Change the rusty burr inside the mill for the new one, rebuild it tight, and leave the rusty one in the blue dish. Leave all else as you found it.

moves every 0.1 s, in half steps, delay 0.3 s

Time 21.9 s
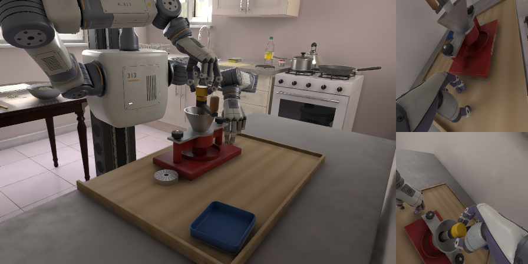C520 R504536444500600500594500466032t514523625i524570625m506571625r490540566l479539560e410496408 L530587484500600500492500600038t515481624i524427625m506427625r490460566l479461559e560554584

R502500499501422502500t502519495i499493498m500494497r500500497l500500497e479556463 Lt499500501
R502496496502434499500t503524493i499490497m499490496l501500497 Li500497500
R503490498500468497500r500500497 Lm500498501
R503490500500492500500t502522493i499489497m500489496r500500497l501501497 Lm500498500
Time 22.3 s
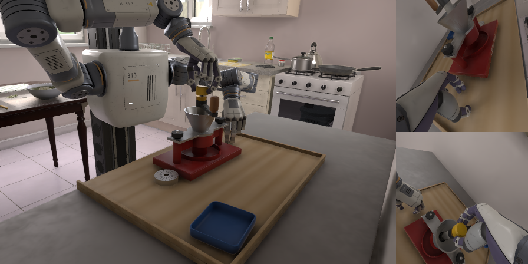C520 R504536445499600500597501474030t514524624i524569625m506569625r490540566l479539559e411496409 L530587484500600499493501600038t515480624i524427626m507426625r490460566l479461559e560554584

Rm500490497
Rr500500497 Lt500501500i500501500
Rt501522494r500500497l500500498
Rt501518495i498491498m500492497l500500498 Li500502500
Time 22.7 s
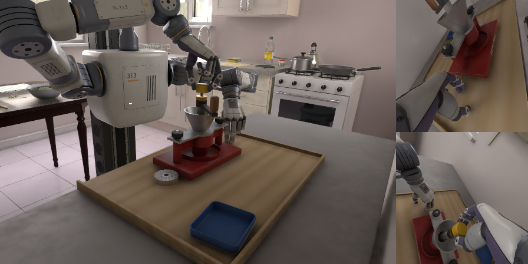C520 R504535445500600500600500497027t515526624i524568625m506568624r490540562l479539556e408501405 L530587484500600500493500600040t515480625i524424626m507426625r490460566l479461559e560554583

Rr500501497l500500498
Rl500501498 Lm500500501
Rt500515496i499492498m500493498 Lt501501500i500502500
Rr500501499
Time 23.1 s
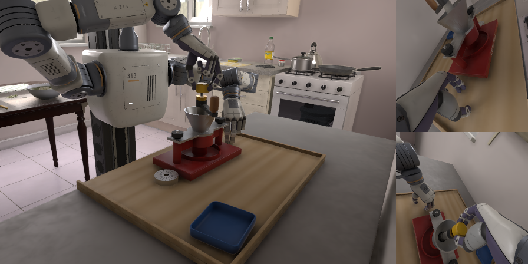C520 R504535445500600500600500496027t515526624i524568625m506568625r490540559l479540553e409501405 L530587484500600500493500600040t515480625i524425626m507425625r490460566l479461559e561554583

R502494499l500501499 L501500502
R502482499r499501499 L501484502m499500500
R493472495 L500456497
R478470489500498500500 L495422491500494500500t500499500
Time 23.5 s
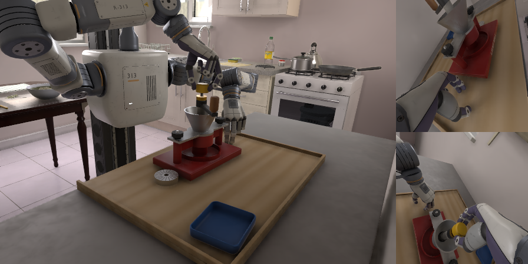C520 R504535445500600500600500496028t514526624i524568625m506568625r490541557l479541551e409501405 L530587484500600500493500600040t515481625i524426626m507425626r490460566l479461559e560554583

R453490476500496500500 L488398482500492500500i500499500
R430524463500496500500e424532481 L480390472500490500500m501500500e518454427
R416556455500496500500e403550477 L475390461500490500500e517446412
R413574454500494500500e397564480 L470394455502490499500
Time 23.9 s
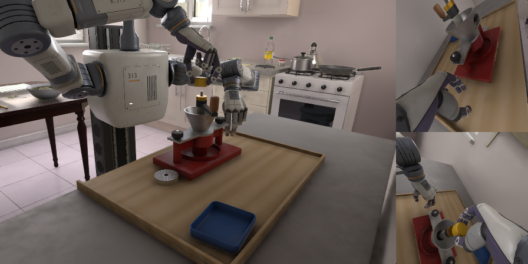C520 R502530443500600499600500497028t514526624i524568625m506568625r490542556l478542551e407501406 L529577483500600500490500600039t516481625i524427626m506426626r490460566l479461559e562552581

R415584457e400570487 L466398451502490499500
R421590461501496502500e402570496 L464402445500490500500
R426592462500496500500 L460406440500492500500
R430596463500494500500 L458408434500492500500
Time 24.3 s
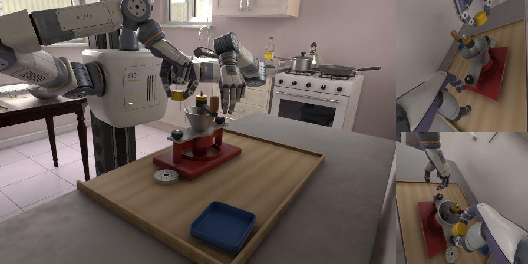C520 R486541435500600499600500500028t514526624i524568625m506568625r490542556l478542551e390509402 L524555476500600500484500599039t516480625i524426626m507426626r490460566l479461559e565542565

R434602465500494500500 L454416429500490500500
R441606470 L450424425500490500500
R450606476500496500500 L449446423500490500500
R464602483500494500500 L450472425500490500500
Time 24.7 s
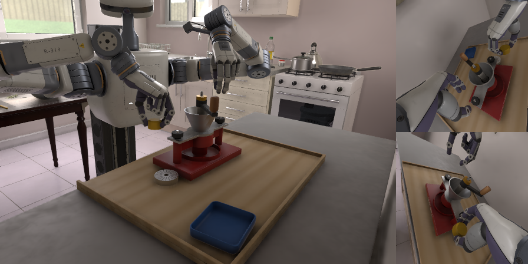C520 R471559427500600500600500504028t514526624i524568625m506568625r490542556l478542551e371524402 L516537463500600501478499598039t516480625i524426626m507426626r490460566l479461559e563528544

R480586491 L459510438499490498500
R493562495 L473548460497492500500
R500534500t501508499i499496500m500496499 L488566479498494501500e501524489
R503514500t499500500i500499500m500499500 L498566494498496501500
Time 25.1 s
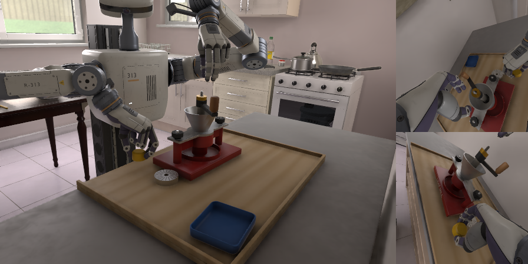C520 R462580423500600500600500507028t514526624i524568625m506568625r490542556l478542551e358535406 L506527449500600501471499596039t516480625i524426626m507426626r490460566l479461559e554517525

R501502502t500498500i500502500m500502500 L500546500t499488500i500512500m500512500
Rt500497500i500504500m500504500 L498524501t500494499i500503499m500503499r500500499
Rt501493500i500509500m500508500r500499502l500499501 Lt500496500i500504500m500504500
R500496500t501493500m500507500r501497503l501498505 Lt500499500i500503500m500503500
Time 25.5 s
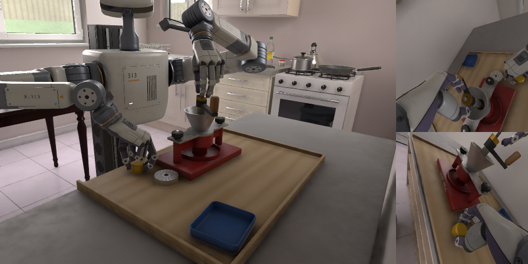C520 R462586423500600500600500507030t514524624i524569625m506569625r490542556l478542551e356538407 L504539444500600500467500594039t516480625i524426626m507426626r490460566l479461559e553520520

R500494500t501495500i500504500r500499506l500499504 Lt501490498i499507499m499507499r500500499
Rm500501500l501498504 Lt501482495i499511498m499510497r500500497l500500497
Rr500499503l500499504 Lt502477492i498511496m499511495l501500497
Rr500500502l501499504 L500494500i499509497r500500497
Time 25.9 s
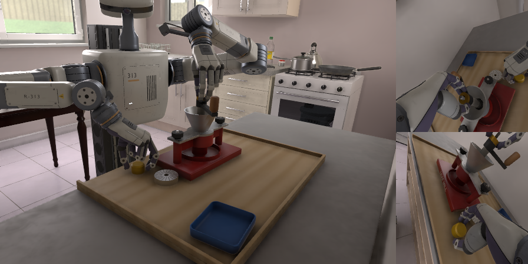C520 R462586423500600500600500507044t515517624i524577625m506577625r490540558l478540553e356537407 L504541444500600500467500594025t515474625i524433626m507433626r490460566l479461559e553522521

Rr500500502 L502486499i499510497m500511496r500500497l501499498
Rr500500502 L502478499t501479493l501499498
Rr500500502l500500501 L500478500r500500497l500500498
Rr500500502 Lr500500497l500500498
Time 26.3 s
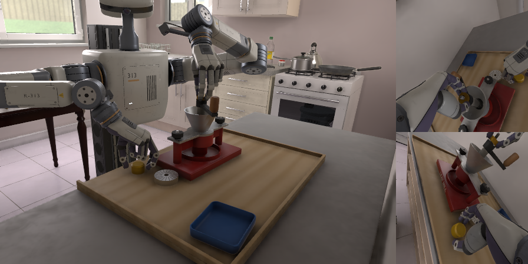C520 R462585423500600500600500507045t515516624i524577625m506577625r490540563l479539558e356537407 L504540445499600500467500594020t516470624i524437625m506435625r490460562l479461556e553522521

hold
L500500500i498509497m499512495r500499498l500499498
hold
hold
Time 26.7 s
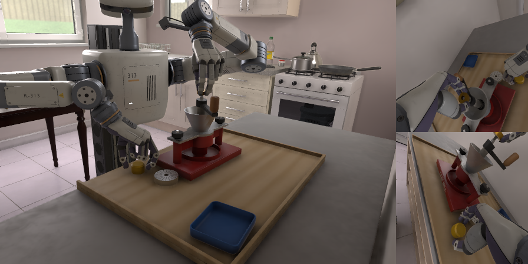C520 R462585423500600500600500507045t515516624i524577625m506577625r490540565l479539560e356537407 L504537444500600500467500594020t515470624i524437625m506434625r490460559l479460554e553520521

Lr500499499l500499499
hold
R498500501
Lt501479493r499499499
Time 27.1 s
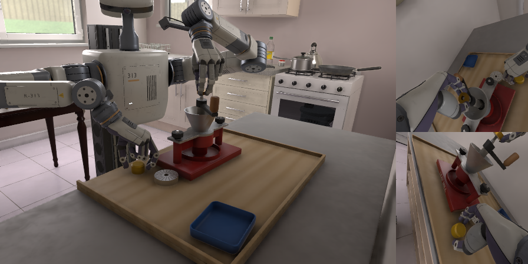C520 R462585423500600500600500507045t515516624i524577625m506577625r490540566l479539560e356537407 L504537444500600500467500594020t515470624i524437625m506435625r490459557l478458552e553520520

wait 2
R500480500 L500484500t502475491i498511496m500514494r500499499
R500458500t500501500 L501468502t502474490i498512496
R508432504500502500500t501508499i499496499m500496499r500501499l500500499e512472496 L507458512500504500500
R519416511500504500500t500503500i500497500m500497500r500501500l501500500e528464488 L518466526500506500500
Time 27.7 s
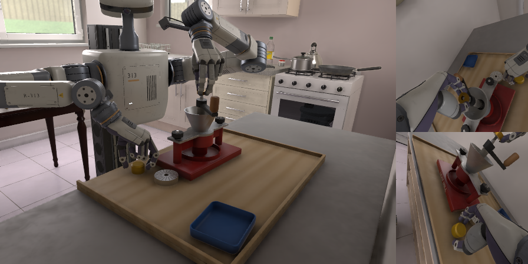C520 R461585423500600500600500507045t515516624i524577625m506577625r490540566l479539560e356537407 L504537444500600500467500594020t515470624i524437625m506435625r490458556l478458551e553520520

R534404517498506501500t501510499i499495500m500495499r500500499l500500499e545454480 L534492549500508500500
R546402522500506500500t500499500i500501500m500501500r500500501l500500501 L546520568500510500500
R552406527500506500500i500501500m500501500 L551548577500510500500
R556408529500506500500 L552560576500510500500
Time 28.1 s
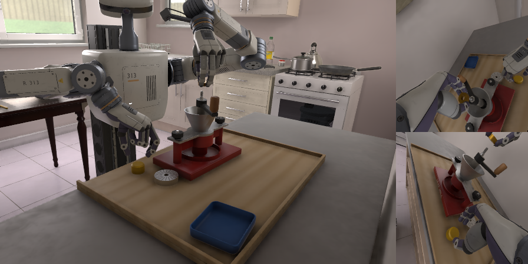C520 R463574423500600500600500506038t515521624i523574625m506574625r490540565l479539559e358533406 L505530447500600500469500595019t515470624i524437625m506435625r490457556l478458551e553517522

R560412531500506500500 L547570572503510500500
R563414532500506500500 L543574568501510502500
R567418533500506500500e585430501 L540580563500510500500
R570420537500508500500 L539584559500510500500
